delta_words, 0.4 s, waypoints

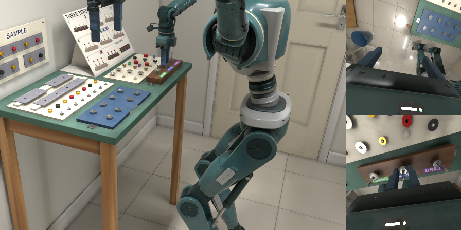R -6 552 1598, 0 100 0, 35 0 94, 25. L -155 261 969, 0 100 0, 32 0 95, 110. Base. Camera 1466, 2 45 89, 100 -5 0

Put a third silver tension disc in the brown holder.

R up 4 tipaway 0 open 11 L away 1 B500500500
